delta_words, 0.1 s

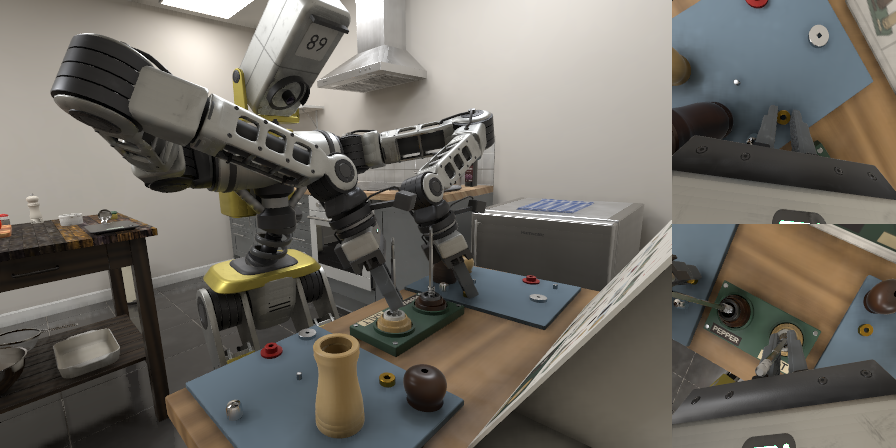R 79 219 514, 42 91 -6, -14 0 -99, 11. L 241 259 640, 42 91 -2, -6 0 -100, 19. Base. Camera 284, -1 19 98, 100 5 0

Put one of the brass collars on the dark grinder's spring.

R down 7 tipaway 0 close 3 L right 0 tipaway 0 close 6 B500500500
